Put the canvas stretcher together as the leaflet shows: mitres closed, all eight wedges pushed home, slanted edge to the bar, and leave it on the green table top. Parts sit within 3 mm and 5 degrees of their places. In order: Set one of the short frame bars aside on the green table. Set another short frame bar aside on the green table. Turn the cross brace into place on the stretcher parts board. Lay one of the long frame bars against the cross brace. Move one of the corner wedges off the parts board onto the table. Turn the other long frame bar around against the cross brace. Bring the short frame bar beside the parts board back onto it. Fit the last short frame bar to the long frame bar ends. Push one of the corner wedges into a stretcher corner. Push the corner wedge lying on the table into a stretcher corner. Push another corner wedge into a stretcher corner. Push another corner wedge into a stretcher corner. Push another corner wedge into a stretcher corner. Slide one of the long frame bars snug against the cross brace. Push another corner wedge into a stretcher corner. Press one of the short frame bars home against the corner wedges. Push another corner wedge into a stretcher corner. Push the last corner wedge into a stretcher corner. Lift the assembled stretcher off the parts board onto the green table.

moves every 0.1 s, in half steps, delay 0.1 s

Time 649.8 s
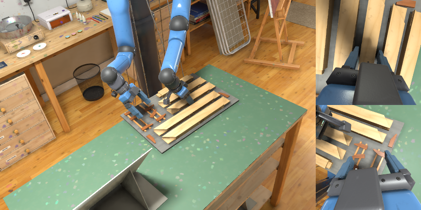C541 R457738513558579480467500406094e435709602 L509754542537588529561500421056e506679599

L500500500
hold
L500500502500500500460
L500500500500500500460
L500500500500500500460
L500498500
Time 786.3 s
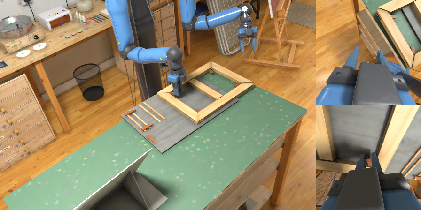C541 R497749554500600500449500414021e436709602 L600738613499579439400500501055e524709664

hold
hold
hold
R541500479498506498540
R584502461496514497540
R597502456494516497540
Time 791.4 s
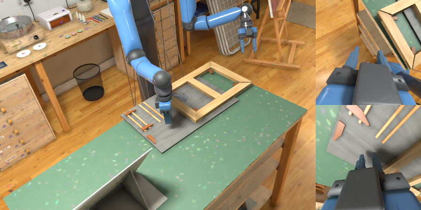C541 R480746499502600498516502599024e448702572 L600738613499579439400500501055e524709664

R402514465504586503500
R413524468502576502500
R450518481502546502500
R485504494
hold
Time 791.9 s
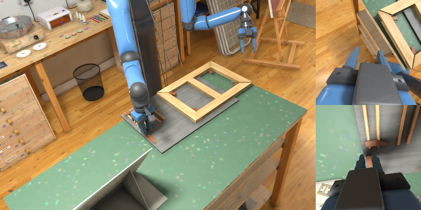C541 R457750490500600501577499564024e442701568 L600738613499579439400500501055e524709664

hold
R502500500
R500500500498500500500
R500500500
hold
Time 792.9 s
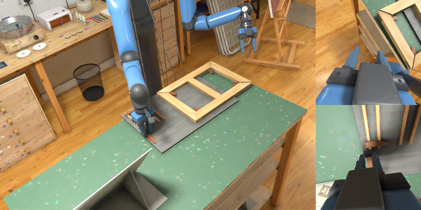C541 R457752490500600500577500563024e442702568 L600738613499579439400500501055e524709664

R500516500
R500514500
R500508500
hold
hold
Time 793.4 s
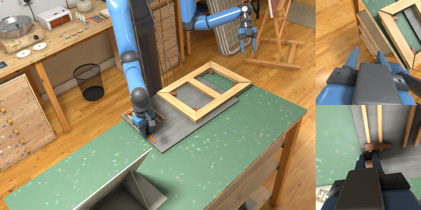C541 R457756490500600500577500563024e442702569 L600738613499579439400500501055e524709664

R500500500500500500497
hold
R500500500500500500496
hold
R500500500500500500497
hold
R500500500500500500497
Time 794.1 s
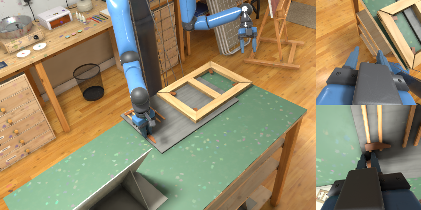C541 R457756490500600500577500563018e442702568 L600738613499579439400500501055e524709664

hold
hold
R500500500500500500496
R500500500500500500508
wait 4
R503468506500496500490
R514442518500490500500
R538456547500474500500
R562484579502456502500
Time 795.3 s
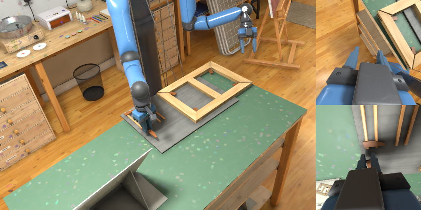C541 R459749493500600499573500568017e442702570 L600738613499579439400500501055e524709664

R572496592500450502500
R574500595500448500500
R572500594502448500500
R572500592502448500500
R574500593502448500500
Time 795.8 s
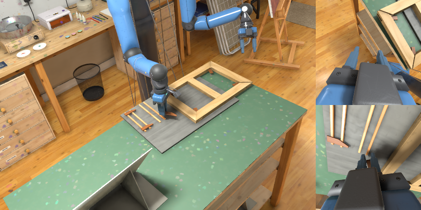C541 R479748518499600499533502594017e443707586 L600738613499579439400500501055e524709664

R574500593502448500500
R572500592502448500500
R574498593502448500500
R574500595502448500500
R574500593502448500500
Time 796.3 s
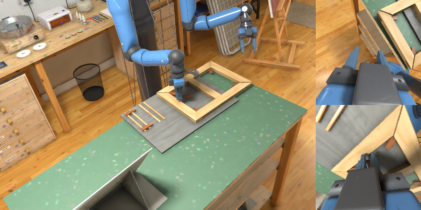C541 R500747544498600498483501599017e443708595 L600738613499579439400500501055e524709664

R574498593502448500500
R574498593502448500500
R574498593502448500500
R574500593502448500500
R576498593502450500500
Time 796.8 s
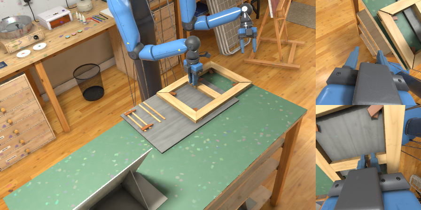C541 R520747569498600497438501578017e448708598 L600738613499579439400500501055e524709664

R573500590504450503500
R559508574504460503500
R543516556502472500500
R524526535
R510530517500496498500
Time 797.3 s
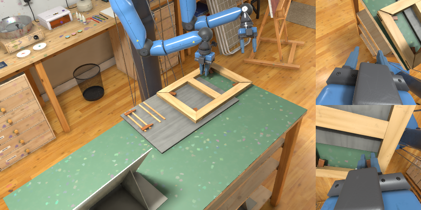C541 R536750589497600498414498551017e460705600 L600738613499579439400500501055e524709664

R503520506
hold
hold
R500500500
hold
hold
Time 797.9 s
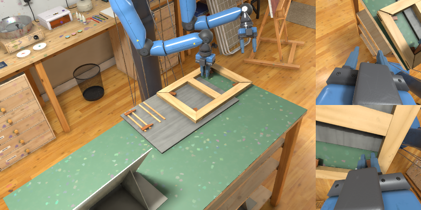C541 R537753591497600498414499550017e460705600 L600738613499579439400500501055e524709664

hold
R504500503500500500509
R507502505
R507502505
R503500504
R501498504
R502498502
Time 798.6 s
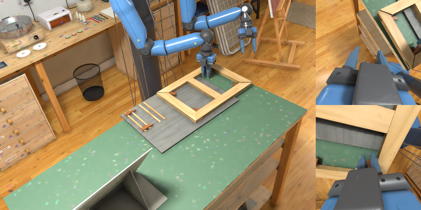C541 R538754592497600498414499550017e461705600 L600738613499579439400500501055e524709664

R502498502
R504498503
R504498503
R502500502
R501502504502500498500
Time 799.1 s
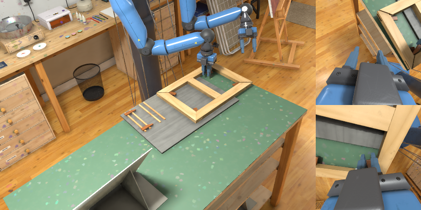C541 R539753592497600498414499550017e462705601 L600738613499579439400500501055e524709664

R501504504504500497500
R502502502
hold
hold
hold
hold
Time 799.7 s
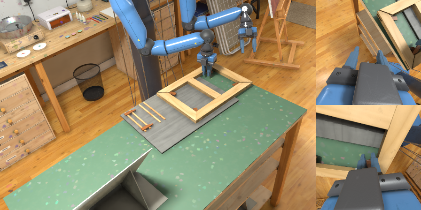C541 R539754593499600500414499550017e461705600 L600738613499579439400500501055e524709664

R505500505500502498509
R511500510
R513500512
R513500512
R513500512
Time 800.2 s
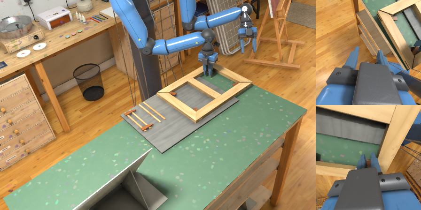C541 R542754595500600500414500551018e462704601 L600738613499579439400500501055e524709664

R513500512
hold
R502498502502500498500
hold
R500500500500500500500
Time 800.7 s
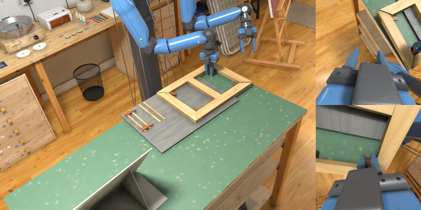C541 R544754597500600501414500551018e464704601 L600738613499579439400500501055e524709664

hold
hold
R502498502
hold
R502500502
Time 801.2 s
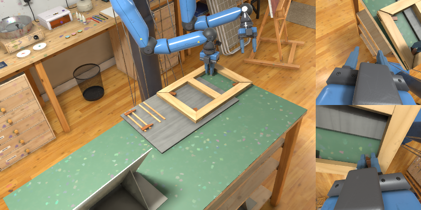C541 R544754597500600500414500551018e465704601 L600738613499579439400500501055e524709664

hold
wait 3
R500500500500502500510
R500500500500502500503
hold
hold
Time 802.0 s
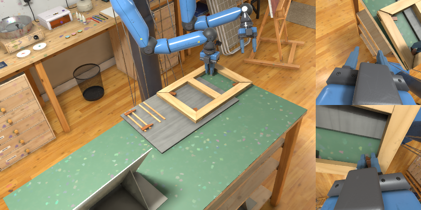C541 R544754598500600500414500552018e465704601 L600738613499579439400500501055e524709664

hold
hold
hold
R497494496
R495486493
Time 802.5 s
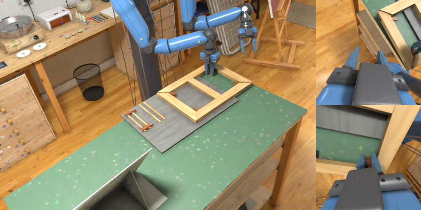C541 R544754597500600500415500552021e465704601 L600738613499579439400500501055e524709664

R497470494
R499456496
R500468500
hold
R500498500
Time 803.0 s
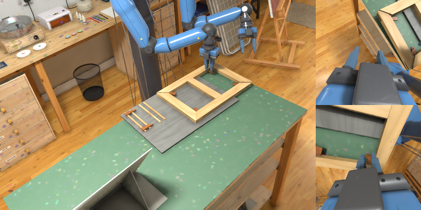C541 R543747596500600500415500552021e465703601 L600738613499579439400500501055e524709664

hold
hold
hold
R546500504500512500540 L539500527
R592500506500526500540 L579500557500502500500
R610500509500532500540 L596500565
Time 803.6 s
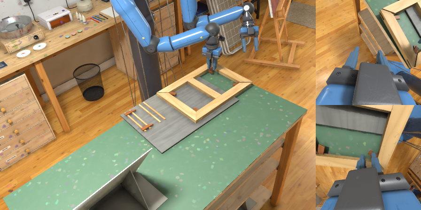C541 R550746597500600500418500557021e469702601 L606737617500579439400500501055e527709664

R610502509500532500540 L591502560500502500500
R604502508500532500540 L554500537
R594504506500530498540 L513498512
R558502504500518498529 L496496499
hold
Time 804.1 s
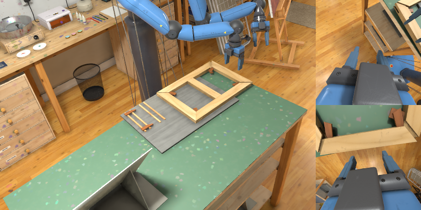C541 R578748599499600500438499578087e497684601 L621738628498579438400500502055e543707664

R502500500500502498500
hold
R500500500
hold
hold
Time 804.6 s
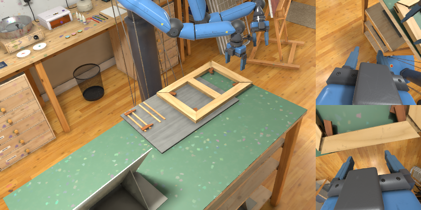C541 R579748599500600501439499579094e500682601 L621738627499579438400500502055e543707664

hold
hold
R494522497
R491542495
R487540490
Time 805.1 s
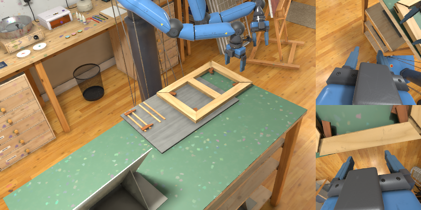C541 R578751598500600501439499579094e499682601 L621738627499579438400500502055e543707664

R487526488
R487512490
R485502490
R485500490498500500500
R487500490
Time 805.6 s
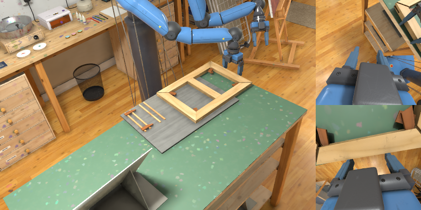C541 R575756595500600500439500579094e496685600 L621738627499579438400500502055e543707664

hold
hold
hold
R505470505500500500460
R505444507500500500460
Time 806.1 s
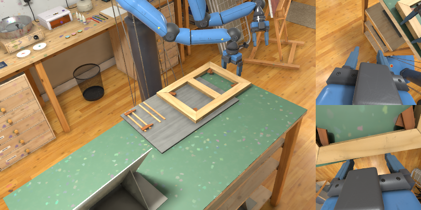C541 R573755595500600500439500579094e494687599 L621738627499579438400500502055e543707664

R471450490500500500460
R428472468
R403490453500500500460
R396498448500500500460
R394502448502500502466
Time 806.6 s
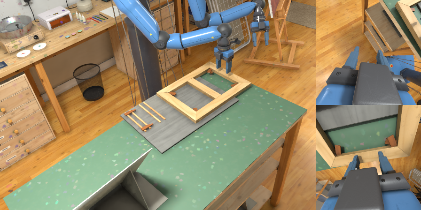C541 R558746588501600500439501579051e482696598 L621738627499579438400500502055e543707664

R394502450
R394502450500500502500
R394502450
R394502450
R394502448
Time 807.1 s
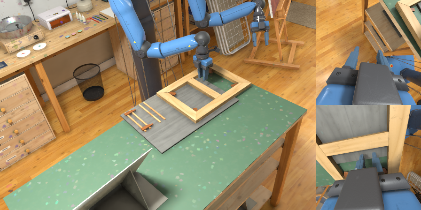C541 R529746574501600500439500579024e457706596 L621738627498579438400500502055e543707664

R396500448
R396500450
R394502450
R394502450
R396502448
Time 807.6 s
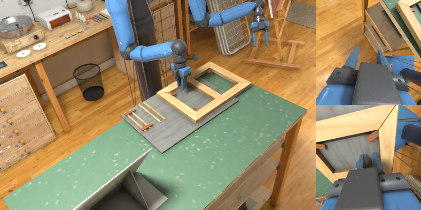C541 R501746560501600501439500579024e438709601 L621738627499579438400500502055e543707664

R396502448
R394500450
R394500450
R394502448
R394502448
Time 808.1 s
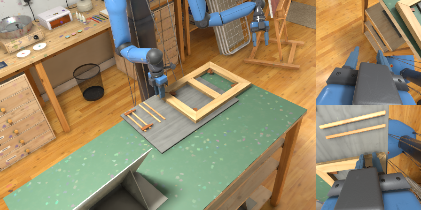C541 R472746546501600501439500579024e430708610 L621738627499579438400500502055e543707664

R394500448
R394500448
R394502448
R396504450
R400514450
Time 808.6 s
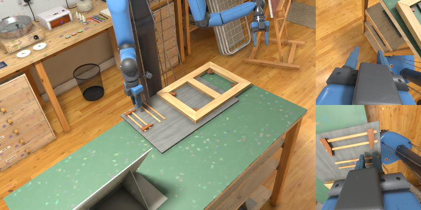C541 R443746531501600501439500579024e434709609 L621738627499579438400500502055e543707664

R409524456
R443518474
hold
hold
R500500500
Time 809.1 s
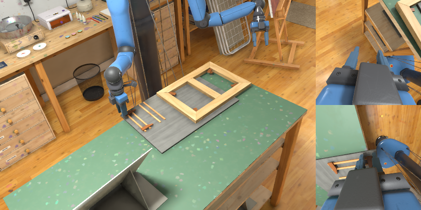C541 R428750524500600500439500579024e435709602 L621738627499579438400500502055e543707664

hold
hold
R498500500500498500500
hold
hold
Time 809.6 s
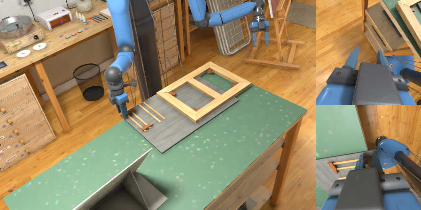C541 R427750524500600500438500579024e435709602 L621738627499579438400500502055e543707664

R502512500
R502522500
R500522500
R500518500
R500510500
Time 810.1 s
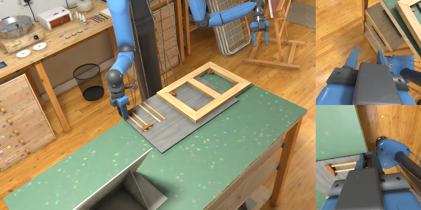C541 R428754524500600500438500579024e435709602 L621738627499579438400500502055e543707664

hold
R500500500
hold
R500500500500500500497
R500500500500500500496
hold
R500500500500500500497
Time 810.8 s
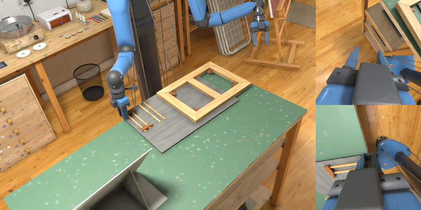C541 R428755524500600500438500579020e435709603 L621738627499579438400500502055e543707664

hold
R500498500500500500497
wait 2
R498500502500500500496
R498500502500500500508
R500500500
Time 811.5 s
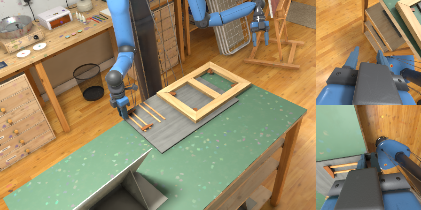C541 R427755524500600500438500579017e435709603 L621738627499579438400500502055e543707664

hold
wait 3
R511474506500488500490
R529452512500468500500
R558464522500438500500
R580488533502410500500
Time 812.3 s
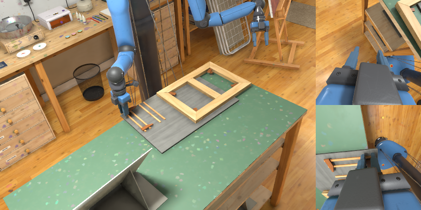C541 R431750525500600500429500571017e435709603 L621738627499579438400500502055e543707664

R590498536502400500500
R594500537502398498500
R594500537502396498500
R592500538502396498500
R592500536502396498500
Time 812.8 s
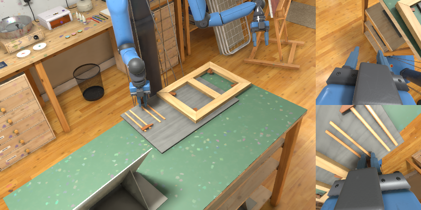C541 R455748535499600500401499486017e433708609 L621738627499579438400500502055e543707664

R592500536502396498500
R594500537502396498500
R594500537502396498500
R594498537502396498500
R594498537504396497500
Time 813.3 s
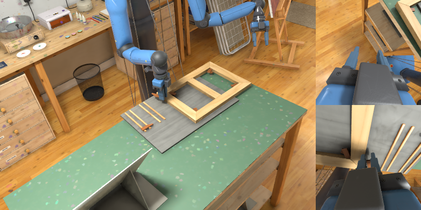C541 R481748545498600500459500409017e433709605 L621738627499579438400500502055e543707664

R594500537504396497500
R594500537502396498500
R594498537502396498500
R594498537503396496500
R594498535503398496500
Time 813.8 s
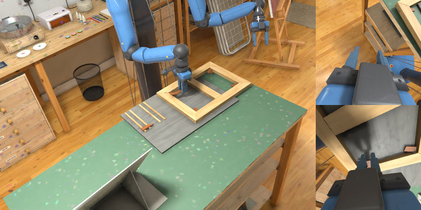C541 R506747555498600501554502416017e443708597 L621738627499579438400500502055e543707664

R594500535502398498500
R594498537504396499500
R594498537504396497500
R594498537503398496500
R594498537503398496500
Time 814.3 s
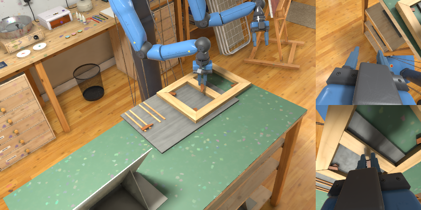C541 R532747565498600502600502501017e461704593 L621738627499579438400500502055e543707664

R594498537503396496500
R588500534503402496500
R571506526503424496500
R552516515502448498500
R532526504500472498500
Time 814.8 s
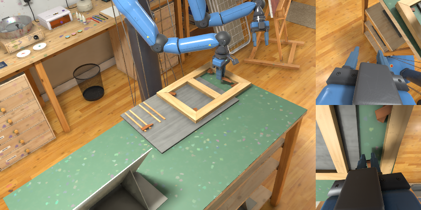C541 R556748575497600503561500579017e480696592 L621738627499579438400500502055e543707664

R515530496
R504520497
hold
hold
hold
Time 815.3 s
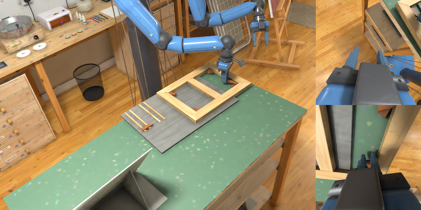C541 R561753575498600502551499586017e484693592 L621738627499579438400500502055e543707664

hold
R503500496500502500509
R505500493
R505500493
R505500495
R503500496
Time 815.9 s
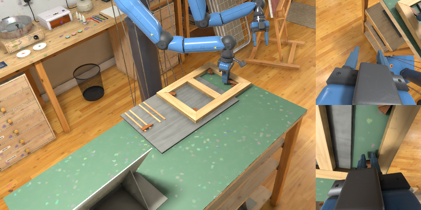C541 R562754574498600503551499586017e485693591 L621738627499579438400500502055e543707664

R502498498
R502498498
R501498496
R501498496
R502498498
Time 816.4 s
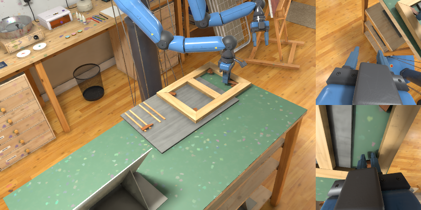C541 R563753573498600502551499586017e486692590 L621738627499579438400500502055e543707664

R504500499498500498500
R504502499497500496500
R502502498
hold
hold
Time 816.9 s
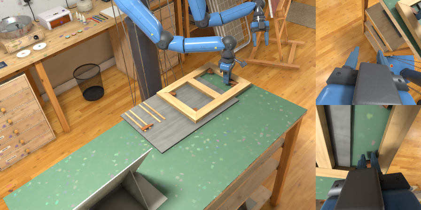C541 R564754573500600501551499586017e486692591 L621738627499579438400500502055e543707664

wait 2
R505502495498500500509
R510502489
R511500489
R511500489
R510500489
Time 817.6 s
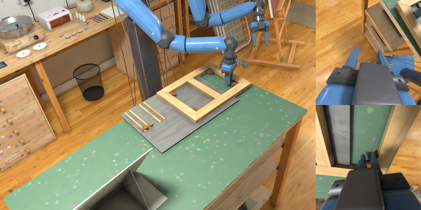C541 R566754571500600500551500586018e488691590 L621738627499579438400500502055e543707664

R510498489
hold
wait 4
R500500500500500500510
R500500500500500500503
hold
